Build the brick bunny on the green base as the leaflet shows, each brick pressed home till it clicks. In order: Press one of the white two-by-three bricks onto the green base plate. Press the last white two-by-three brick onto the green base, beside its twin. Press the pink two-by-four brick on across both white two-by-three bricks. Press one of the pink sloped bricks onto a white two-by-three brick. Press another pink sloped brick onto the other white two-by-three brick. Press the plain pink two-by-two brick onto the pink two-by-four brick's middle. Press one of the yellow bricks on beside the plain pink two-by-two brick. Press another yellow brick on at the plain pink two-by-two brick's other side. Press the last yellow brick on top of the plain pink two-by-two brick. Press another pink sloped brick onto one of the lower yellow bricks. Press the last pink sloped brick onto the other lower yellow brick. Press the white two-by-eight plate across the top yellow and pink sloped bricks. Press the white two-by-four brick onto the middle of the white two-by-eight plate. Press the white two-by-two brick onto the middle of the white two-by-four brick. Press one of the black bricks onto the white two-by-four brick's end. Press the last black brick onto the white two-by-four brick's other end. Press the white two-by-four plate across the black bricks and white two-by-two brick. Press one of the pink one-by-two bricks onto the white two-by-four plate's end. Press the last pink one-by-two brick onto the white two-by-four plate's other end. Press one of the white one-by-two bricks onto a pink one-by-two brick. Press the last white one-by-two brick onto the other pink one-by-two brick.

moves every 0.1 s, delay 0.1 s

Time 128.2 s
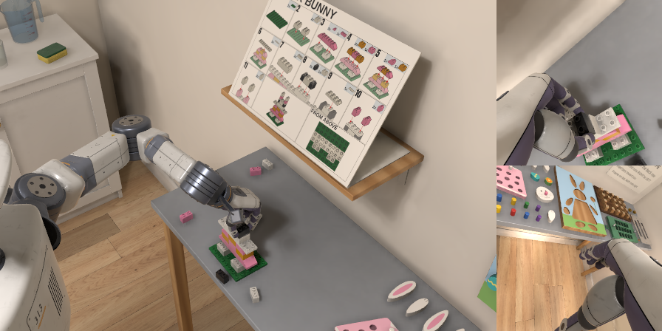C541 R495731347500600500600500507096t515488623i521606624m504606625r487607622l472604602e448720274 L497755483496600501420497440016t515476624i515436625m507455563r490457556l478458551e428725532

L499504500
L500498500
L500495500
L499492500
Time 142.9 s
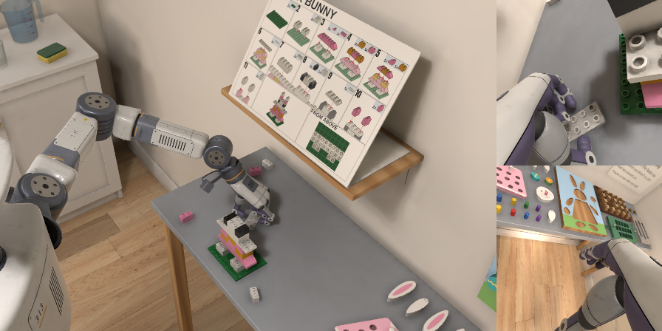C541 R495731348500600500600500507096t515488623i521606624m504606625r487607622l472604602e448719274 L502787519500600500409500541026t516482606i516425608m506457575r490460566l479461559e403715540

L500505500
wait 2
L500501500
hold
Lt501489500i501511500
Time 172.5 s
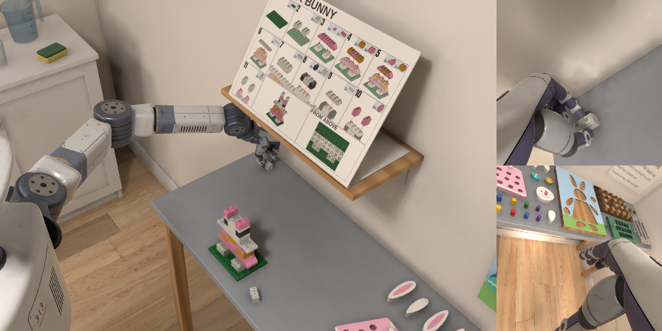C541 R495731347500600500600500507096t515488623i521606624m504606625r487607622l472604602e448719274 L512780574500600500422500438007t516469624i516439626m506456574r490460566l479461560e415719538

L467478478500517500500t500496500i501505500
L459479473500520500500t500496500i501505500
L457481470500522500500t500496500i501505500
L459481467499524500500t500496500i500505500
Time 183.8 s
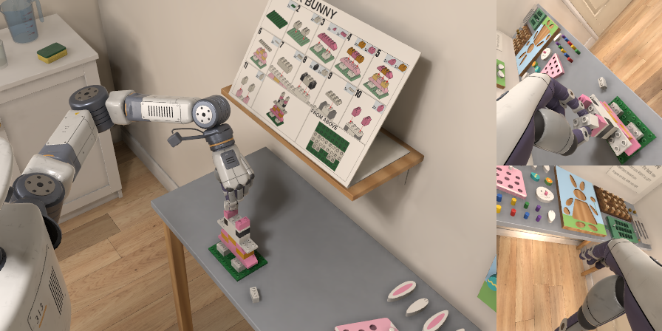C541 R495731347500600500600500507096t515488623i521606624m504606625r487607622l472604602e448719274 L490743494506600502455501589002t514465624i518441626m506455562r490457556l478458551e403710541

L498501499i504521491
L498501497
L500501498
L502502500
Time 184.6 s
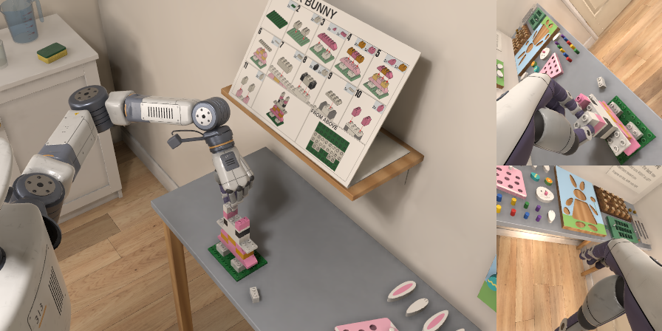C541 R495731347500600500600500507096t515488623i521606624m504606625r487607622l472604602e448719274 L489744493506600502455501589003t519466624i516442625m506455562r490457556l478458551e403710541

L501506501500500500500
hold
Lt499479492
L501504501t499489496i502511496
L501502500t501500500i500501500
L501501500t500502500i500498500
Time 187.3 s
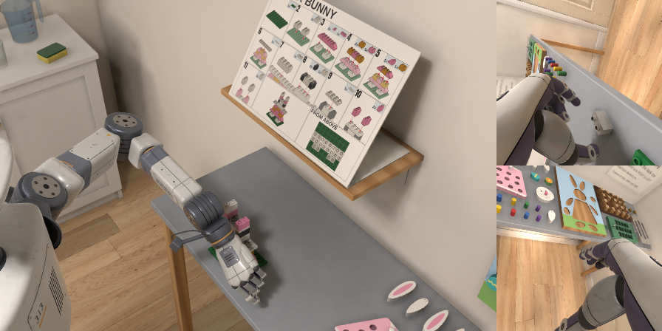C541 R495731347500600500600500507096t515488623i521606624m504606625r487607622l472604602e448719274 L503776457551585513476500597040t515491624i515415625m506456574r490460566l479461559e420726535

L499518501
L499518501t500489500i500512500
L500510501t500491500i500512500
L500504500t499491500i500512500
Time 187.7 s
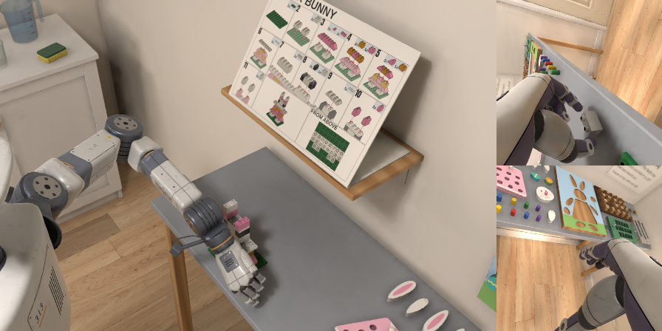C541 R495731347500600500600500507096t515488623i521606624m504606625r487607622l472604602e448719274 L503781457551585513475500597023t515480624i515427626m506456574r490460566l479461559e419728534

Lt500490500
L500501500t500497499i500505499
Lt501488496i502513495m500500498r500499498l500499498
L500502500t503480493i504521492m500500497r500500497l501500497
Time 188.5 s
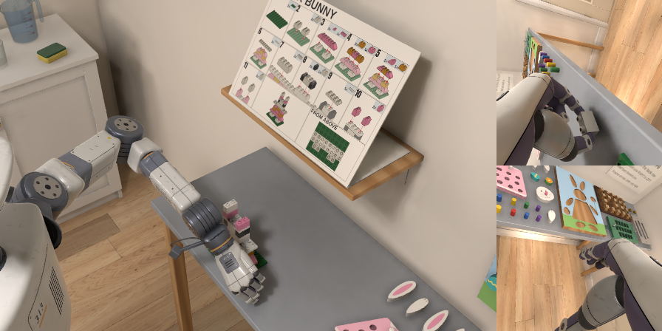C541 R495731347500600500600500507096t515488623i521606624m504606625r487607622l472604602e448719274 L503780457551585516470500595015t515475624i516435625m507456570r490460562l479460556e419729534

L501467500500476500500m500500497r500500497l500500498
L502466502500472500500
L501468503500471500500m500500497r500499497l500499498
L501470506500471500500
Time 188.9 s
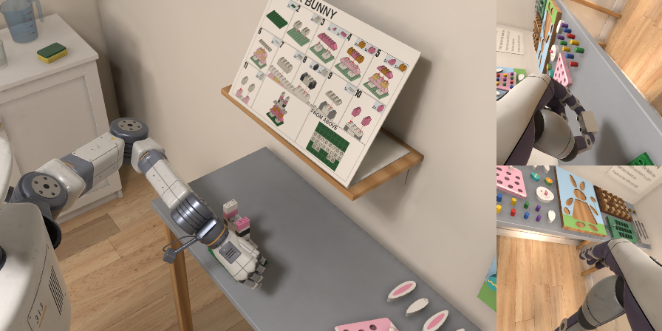C541 R495731347500600500600500507096t515488623i521606624m504606625r487607622l472604602e448719274 L503767458542585532439500579015t515475624i517435625m507456567r490460559l479460553e424729532

L501472508500471500500t503477493m500500497l500499498
L501475511501471500500
L501479513501471501500m500499498r499499499l500499499
L501482516501471501500e525497485
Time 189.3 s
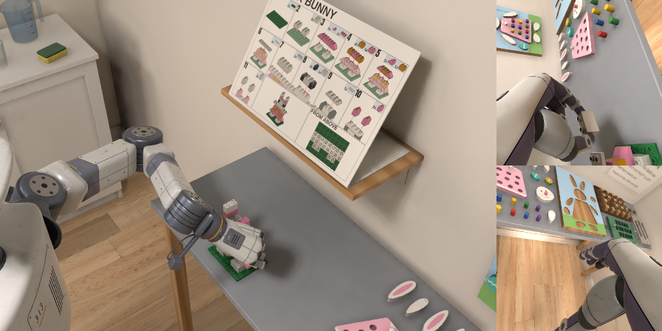C541 R495731347500600500600500507096t515488623i521606624m504606625r487607622l472604602e448719274 L502755463526585546412501548015t515475624i517435625m507456564r490459557l479459551e434730527

L500485518501471500500e522495486
L498486517501471500500t504477493i502522492r500498499
L496486516500472501500e519489488
L496487512500474501500e518464495
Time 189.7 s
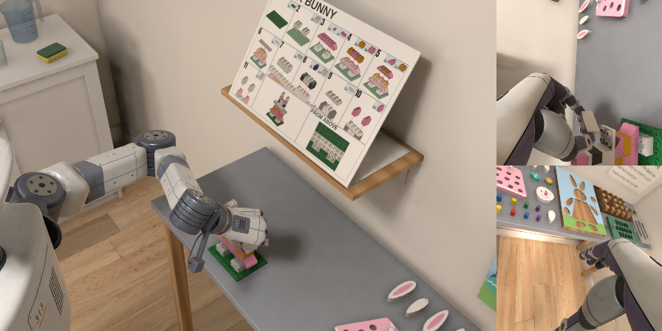C541 R495731347500600500600500507096t515488623i521606624m504606625r487607622l472604602e448719274 L501749470505585552400501509016t516475624i516435625m507455563r490458556l478458551e443729522

L496488510501477501500e515440500
Re500500500 L496487513501476500500e510429500
L496486517500474500500e504433497
L497484521500472500500e501439493
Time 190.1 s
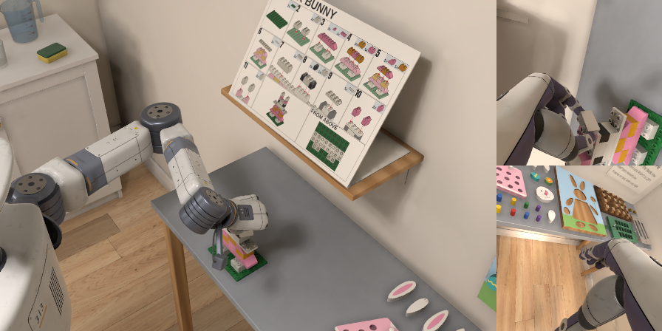C541 R495731347500600500600500507096t515488623i521606624m504606625r487607622l472604602e448719274 L499744475486585551403500474016t517475624i516435625m507455563r490457556l478458551e449709521

L498486523500472500500e498452493
L500492520500477500500e498466493
L500501512500485500500e500483495
L500506505500493500500e501494497
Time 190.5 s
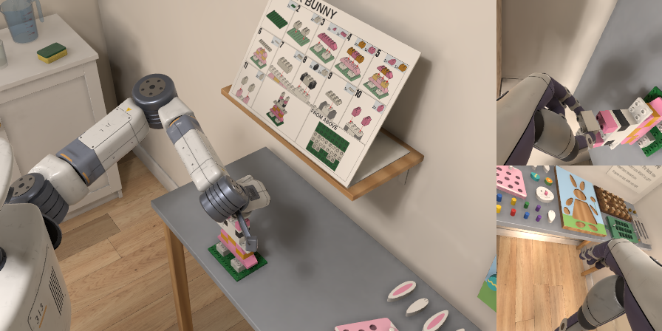C541 R495731347500600500600500507096t515488623i521606624m504606625r487607622l472604602e448719274 L497739483469585543419500442016t517475624i516435625m507455563r490457556l478458551e448688518

hold
Lt501477493
L500500500
hold
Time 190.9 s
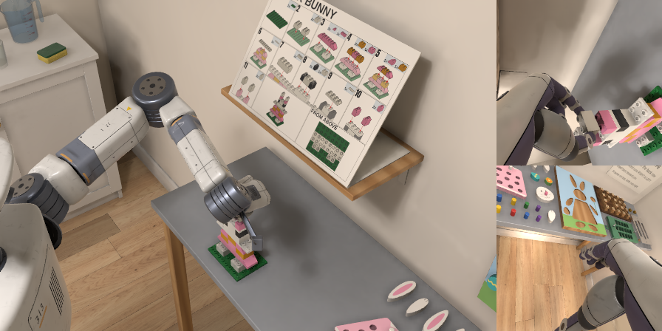C541 R495731347500600500600500507096t515488623i521606624m504606625r487607622l472604602e448719274 L497741484468585542421500439016t517475624i516435625m507455563r490457556l478458551e449686518

L500501500
L500503499501501502500
L500505498501502503500e503495496
L500506499e502493496
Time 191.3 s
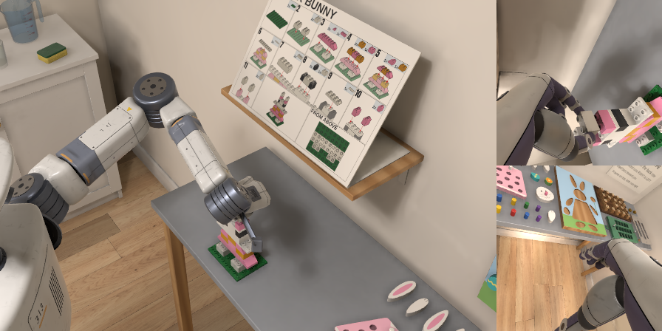C541 R495731347500600500600500507096t515488623i521606624m504606625r487607622l472604602e448719274 L497741484467584543420499439016t517475624i516435625m507455563r490457556l478458551e449687517

L500505500e499493499
L500503502e498494499
L500501503e498493499
L499501501e499493498
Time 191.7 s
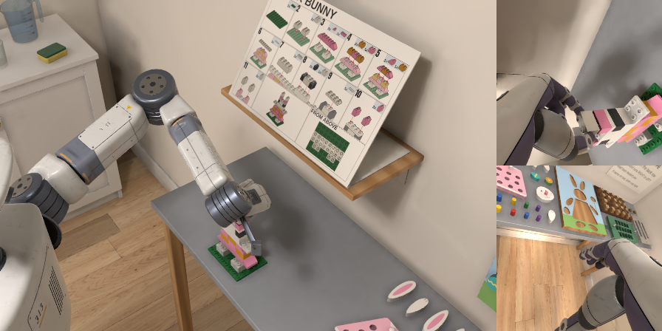C541 R495731347500600500600500507096t515488623i521606624m504606625r487607622l472604602e448719274 L497743484466583543420499440016t516475624i516435625m507455563r490457556l478458551e449684516

L498501498e500493497
L500501497e501493496
L503501499e501493496
L502501501e500493497
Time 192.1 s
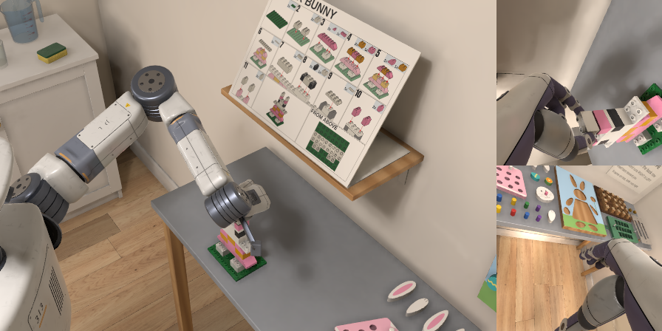C541 R495731347500600500600500507096t515488623i521606624m504606625r487607622l472604602e448719274 L497743483466583543420499440015t516475624i516435625m507455563r490457556l478458551e449681515

L500501502e498493498
L499505501e499497499
L499509501
L500508500
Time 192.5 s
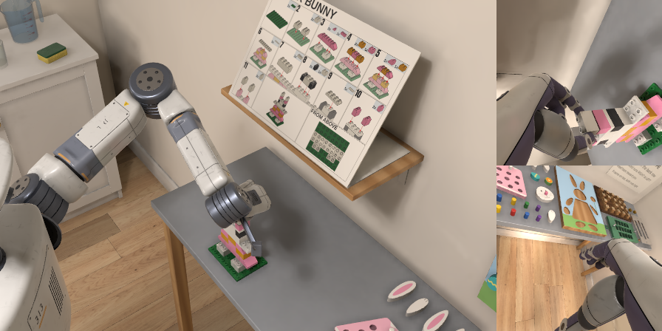C541 R495731347500600500600500507096t515488623i521606624m504606625r487607622l472604602e448719274 L497744484466584543420499440015t516475624i516435625m507455563r490457556l478458551e449678514

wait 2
L500504501t503482495i503518494
L500502500t501493499i501507499
L500501500t500501500i500499500
L500498500t500503500i500497500
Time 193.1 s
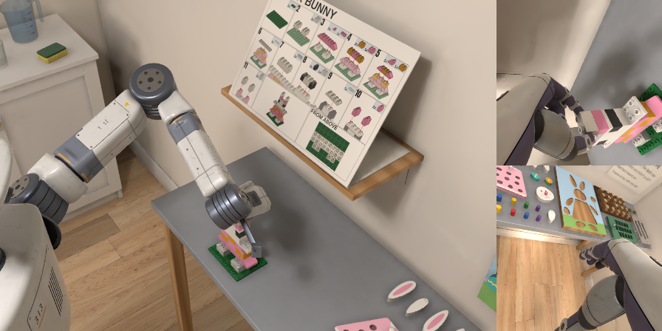C541 R495731347500600500600500507096t515488623i521606624m504606625r487607622l472604602e448719274 L497744483466584543420499440016t515475624i515434625m507455563r490457556l478458551e449678514

L498487498t500505500i500496500e497490498
L493475495t500514500i500484500m500501505r500501502l500501501e493477495
L481471486t500511500m500502507r500502506l501502505e491472493
L469474478i500490500m500502507r500501504l500501504e490467487
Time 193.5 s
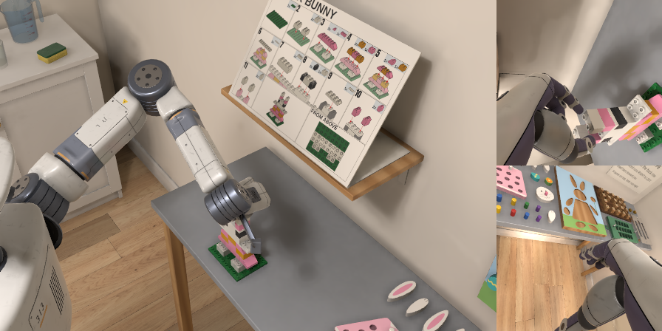C541 R495731348500600500600500507096t515488623i521606624m504606625r487607622l472604602e448719274 L496739483466584543420499440026t515482624i515427626m507455564r490457556l478459551e448674513

L462478473i500498500m500500506r500503504l500501503e489461481
L461480472m500500505r500502504l500500502e488459477
L466484476e489465478
L473489482500500501500l501500502e492477484
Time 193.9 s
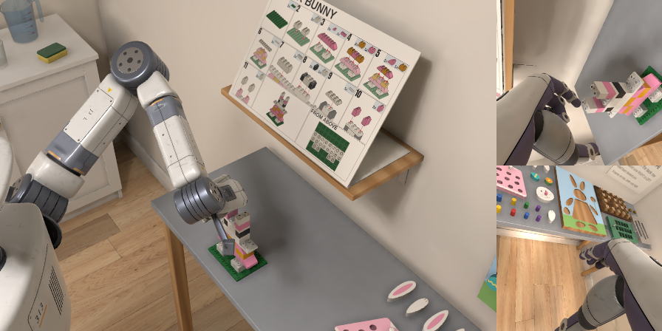C541 R495731347500600500600500507096t515488623i521606624m504606625r487607622l472604602e448719274 L482730472467584544420499440037t515489624i515418626m507457572r490461562l478460556e443659506

L485494490r500500502
Lr500499501l500500502
Lr500499501
Lr500499501
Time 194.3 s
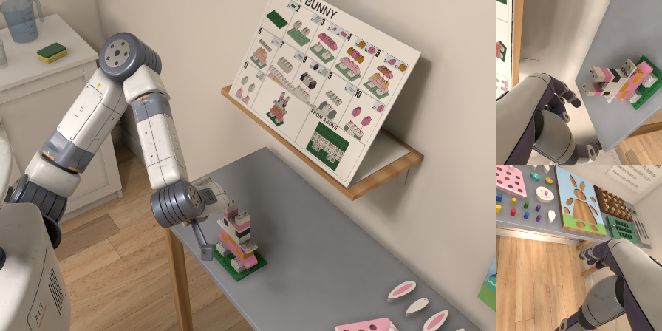C541 R495731347500600500600500507096t515488623i521606624m504606625r487607622l472604602e448719274 L475726467466583544420499440037t515489624i515418626m507457574r490461565l479460558e441653502

hold
Ll501501501
hold
hold
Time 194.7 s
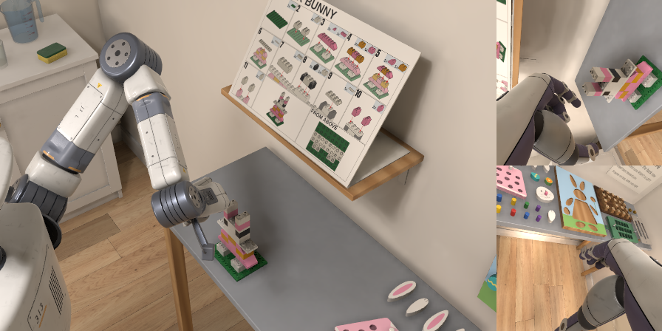C541 R495731347500600500600500507096t515488623i521606624m504606625r487607622l472604602e448719274 L475726467466583544420498440037t515489624i515418626m507457574r490460566l478460559e441653502

hold
hold
hold
hold
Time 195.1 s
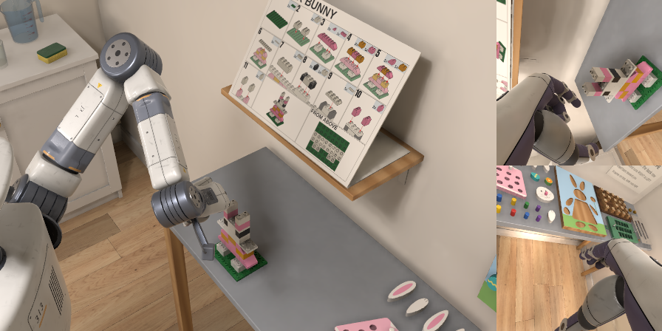C541 R495731347500600500600500507096t515488623i521606624m504606625r487607622l472604602e448719274 L475726467466583544420498440037t515489624i515418626m507457574r490460566l479461560e441653502

hold
hold
hold
hold
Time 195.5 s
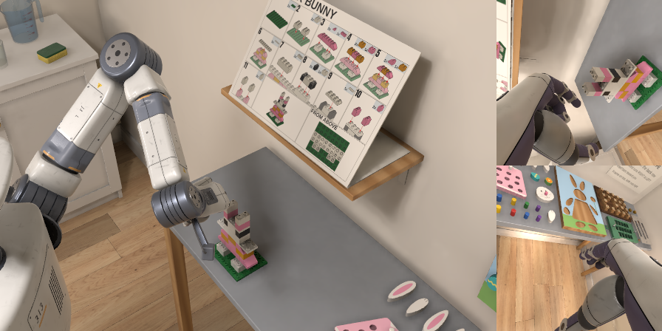C541 R495731347500600500600500507096t515488623i521606624m504606625r487607622l472604602e448719274 L475726467466583544420498440037t515489624i515418626m507457574r490460566l479461560e441653502

done
